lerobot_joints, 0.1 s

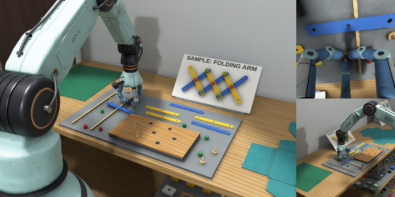R joints -12 52 79 -2 43 -37, 566 123 17, -1 0 -100, 65 76 0, 12, tips 0 -14 133, 12 7 133, -12 7 132. Torso joints 292. Base. Camera -335 -472 618, 76 44 -47, 49 -87 -1
{"j1.pos": -11.7, "j2.pos": 52.4, "j3.pos": 78.7, "j4.pos": -1.7, "j5.pos": 42.6, "j6.pos": -36.9, "grip.pos": 8, "thumb_x.pos": 0.0, "thumb_y.pos": -13.7, "thumb_z.pos": 132.9, "index_x.pos": 12.1, "index_y.pos": 6.9, "index_z.pos": 132.7, "middle_x.pos": -12.0, "middle_y.pos": 7.1, "middle_z.pos": 132.4, "t1.pos": 291.8, "forward.pos": 0.0, "left.pos": 0.0, "turn_left.pos": 0.0}

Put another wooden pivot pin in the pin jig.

{"j1.pos": -11.6, "j2.pos": 52.4, "j3.pos": 78.7, "j4.pos": -1.7, "j5.pos": 42.6, "j6.pos": -36.9, "grip.pos": 2, "thumb_x.pos": 0.0, "thumb_y.pos": -8.7, "thumb_z.pos": 132.9, "index_x.pos": 7.1, "index_y.pos": 4.9, "index_z.pos": 132.7, "middle_x.pos": -8.6, "middle_y.pos": 5.4, "middle_z.pos": 133.1, "t1.pos": 291.8, "forward.pos": -0.1, "left.pos": -0.1, "turn_left.pos": 0.0}
